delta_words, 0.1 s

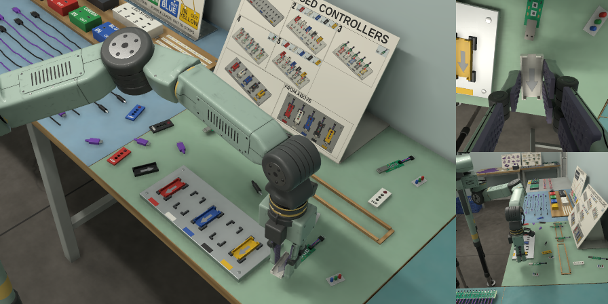R 99 941 700, 1 100 0, 82 -1 -57, 23. Base. Camera 1006, 0 69 72, 100 0 0

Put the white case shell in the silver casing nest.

R left 44 away 44 cw 3 tipleft 1 close 6 B500500500
